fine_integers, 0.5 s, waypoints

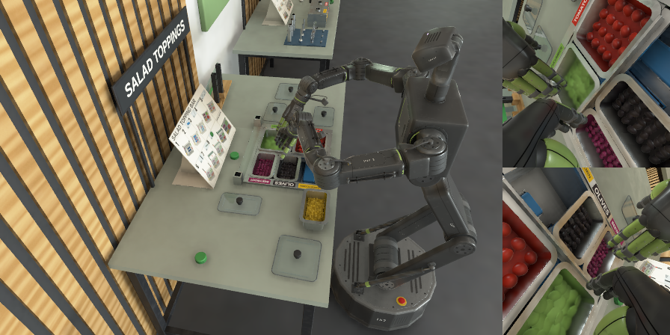R 555 -210 942, 42 -30 -86, 13 95 -27, 96, tips 15 -10 123, 21 104 125, 4 104 125, -12 105 122, -28 103 103. L 547 -21 948, 41 32 -86, -14 95 29, 96, tips 15 11 123, 21 -100 126, 4 -104 126, -13 -104 121, -27 -100 104. Base. Camera 353 1199 2019, 20 -70 -68, -97 -22 -5
55532,-21031,94177,931,26547,-4032,9600,1475,-1033,12349,2073,10378,12487,375,10419,12550,-1240,10512,12173,-2817,10321,10293,54747,-2057,94801,-1027,26662,4365,9600,1489,1063,12349,2075,-10044,12589,404,-10414,12551,-1279,-10427,12134,-2733,-10013,10449,0,0,0

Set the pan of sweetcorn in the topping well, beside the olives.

46278,-3939,97552,383,28683,-4384,9600,1479,-1045,12345,2075,10346,12438,383,10362,12588,-1231,10453,12171,-2761,10279,10269,45871,15499,97905,-726,28699,4705,9600,1493,1077,12362,2131,-10322,12479,408,-10433,12549,-1276,-10444,12130,-2827,-10342,10242,-7,0,1
